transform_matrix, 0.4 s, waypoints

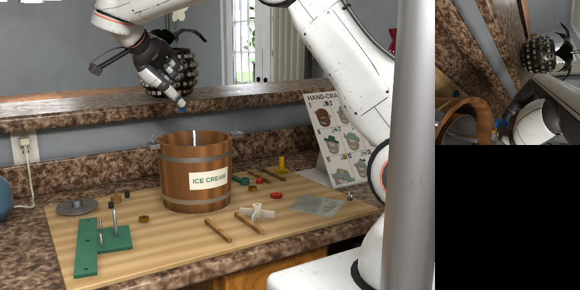R 703 119 278, -16 -62 -77, 97 -23 -1, 4, tips 22 49 176, 22 83 178, 10 64 89, -15 61 79, -31 59 72. Base. Camera -346 516 430, 88 -42 -24, -44 -90 -3
matrix: 0.172 0.973 -0.156 0.703 0.747 -0.233 -0.622 0.119 -0.642 -0.010 -0.767 0.278; gripper: 0.004; thumb: 0.022 0.049 0.176; index: 0.022 0.083 0.178; middle: 0.010 0.064 0.089; ring: -0.015 0.061 0.079; little: -0.031 0.059 0.072
base: 0.000 0.000 0.000

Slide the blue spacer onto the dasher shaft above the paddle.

matrix: 0.180 0.973 -0.148 0.665 0.746 -0.233 -0.624 0.104 -0.641 0.002 -0.768 0.246; gripper: 0.000; thumb: 0.023 0.060 0.173; index: 0.024 0.071 0.174; middle: 0.009 0.064 0.089; little: -0.030 0.059 0.072
